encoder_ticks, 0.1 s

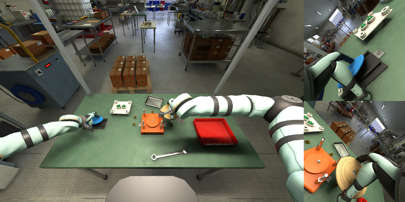R joints 73 51 -72 126 71 -106 124, 449 -99 163, 6 0 -100, 100 0 6, 81, tips 12 -18 99, 18 94 101, 4 94 102. L joints 29 75 -53 104 41 -43 73, 473 374 13, 7 0 -100, -100 0 -7, 81, tips 13 16 100, 17 -89 104, 4 -92 104. Torso joints 290. Base. Head 0 42. Camera 117 1 599, 69 0 -73, 0 -100 0
2874,2631,1223,3479,2860,848,3463,81,12,-18,99,18,94,101,4,94,102,2375,2903,1447,3232,2518,1556,2876,81,13,16,100,17,-89,104,4,-92,104,290,0,0,2048,2048,2526

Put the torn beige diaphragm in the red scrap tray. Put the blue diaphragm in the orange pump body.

2818,2741,1244,3525,2819,931,3386,81,12,-14,100,17,87,103,3,92,102,2377,2901,1443,3229,2524,1554,2873,81,13,15,100,17,-86,105,4,-90,105,290,0,0,2048,2048,2526
